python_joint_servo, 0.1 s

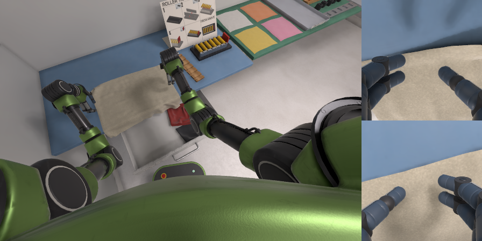R joints -19 34 75 -8 -70 -168, 694 -27 858, -2 0 -100, -99 -12 2, 40, tips 0 -29 146, 12 28 147, -12 28 147. L joints 27 17 102 16 -84 157, 561 436 866, -2 0 -100, 100 2 -2, 40, tips 0 29 146, 12 -28 147, -12 -28 147. Torso joints 561. Base. Head -9 66. Camera 94 -7 1544, 40 -6 -91, -15 -99 0
right.servo_j([-0.328, 0.587, 1.307, -0.136, -1.227, -2.938])
right.gripper.move(0.040)
right.move_thumb(0.000, -0.029, 0.146)
right.move_index(0.012, 0.028, 0.147)
right.move_middle(-0.012, 0.028, 0.147)
left.servo_j([0.480, 0.301, 1.787, 0.287, -1.464, 2.746])
left.gripper.move(0.040)
left.move_thumb(0.000, 0.029, 0.146)
left.move_index(0.012, -0.028, 0.147)
left.move_middle(-0.012, -0.028, 0.147)
torso.move(0.561)
base.move(0.000, 0.000, 0.000)
head.move(-0.149, 1.149)

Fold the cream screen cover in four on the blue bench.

right.servo_j([-0.328, 0.584, 1.259, -0.130, -1.176, -2.941])
right.gripper.move(0.039)
left.servo_j([0.452, 0.290, 1.738, 0.237, -1.395, 2.787])
